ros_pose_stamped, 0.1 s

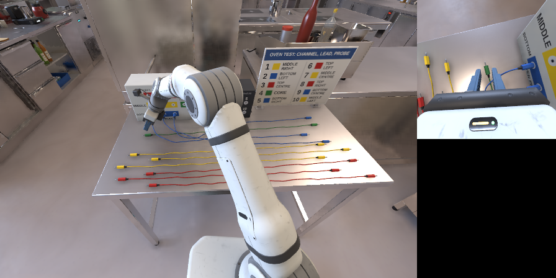R 583 468 69, 2 50 -86, 100 -4 0, 24. Base. Head 3 46. Camera 4 154 591, 70 4 -72, 5 -100 0
pose: {position: {x: 0.5832, y: 0.4684, z: 0.0693}, orientation: {x: -0.697, y: -0.668, z: -0.188, w: 0.182}}
gripper: {position: 0.0244}
base: {forward: 0.0000, left: 0.0000, turn_left: 0.000}
head: {pan: 0.054, tilt: 0.798}

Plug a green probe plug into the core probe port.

pose: {position: {x: 0.5815, y: 0.4724, z: 0.0549}, orientation: {x: -0.682, y: -0.683, z: -0.184, w: 0.186}}
base: {forward: 0.0001, left: 0.0000, turn_left: 0.000}
